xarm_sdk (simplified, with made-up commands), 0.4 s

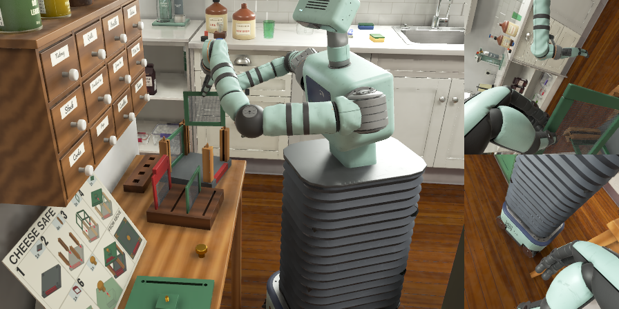R 215 -550 741, -11 -32 -94, -12 94 -31, 43, tips 13 12 105, 18 67 105, 4 67 106. L 434 -234 1042, 32 -13 -94, 30 95 -3, 1, tips 13 -32 104, 19 -45 106, 4 -46 105. Base. Camera 712 1263 1583, -22 -86 -45, -97 24 0
right.set_servo_cartesian([215.1, -549.9, 740.6, -161.8, -8.3, -175.5])
right.set_gripper_position(450)
right.move_thumb(13.0, 11.7, 104.6)
right.move_index(18.0, 66.8, 105.3)
right.move_middle(3.9, 67.1, 105.6)
left.set_servo_cartesian([433.7, -233.8, 1042.2, -178.3, 20.2, 162.9])
left.set_gripper_position(8)
left.move_thumb(12.8, -32.3, 104.4)
left.move_index(19.3, -45.1, 105.5)
left.move_middle(4.2, -46.2, 105.4)
base.move(0.0, 0.0, 0.0)

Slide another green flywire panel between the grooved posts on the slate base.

right.set_servo_cartesian([215.0, -550.0, 740.8, -161.9, -8.3, -175.6])
right.set_gripper_position(457)
right.move_thumb(13.1, 10.8, 104.6)
left.set_servo_cartesian([427.5, -285.7, 1035.4, -177.3, 20.6, 147.3])
left.set_gripper_position(0)
left.move_thumb(14.7, -49.8, 96.5)
left.move_index(17.1, -34.3, 100.3)
left.move_middle(4.2, -39.3, 101.9)
base.move(0.2, 0.0, 0.0)
